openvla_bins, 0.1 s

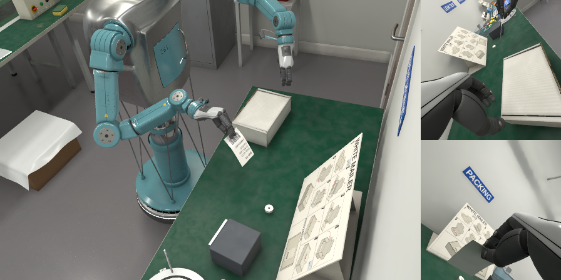R 71 -21 1304, 62 78 7, 42 -26 -87, 0, tips 15 39 124, 21 49 125, 4 52 125. L 290 -241 1540, 10 69 72, -8 -71 70, 35, tips 15 -22 124, 21 -72 125, 4 -72 125. Base. Camera 1880, -10 -71 -69

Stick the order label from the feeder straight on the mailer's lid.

135 116 140 126 127 125 0 128 128 128 128 128 128 128 128 128 128 128 128 128 128 128 92 128 128 128 128 128 128 128 128 128 128 128 128
